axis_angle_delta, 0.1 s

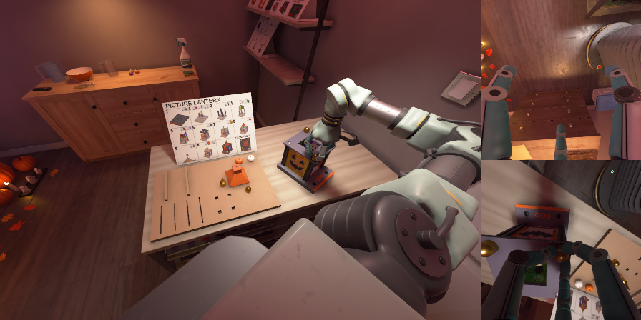R 261 -587 182, 0 -1 -100, 42 91 -1, 17, tips 0 -15 144, 16 1 145, -11 15 145. L 307 502 277, 0 0 -100, 0 -100 0, 142, tips 0 82 147, 71 -41 147, -71 -41 147. Base. Head -40 46. Camera 83 -52 649, 53 -45 -72, -65 -76 0

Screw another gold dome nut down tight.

right position: 0.2 -0.1 0.0; rotation: -0.14 -0.51 0.85 0.3; gripper: 1.8; thumb: 0.1 2.2 -1.3; index: -3.7 0.2 -2.2; middle: 2.0 -3.6 -2.5
left position: 0.1 0.0 0.0; rotation: 0.68 0.73 -0.02 0.1
base: 0.0 0.0 0.0
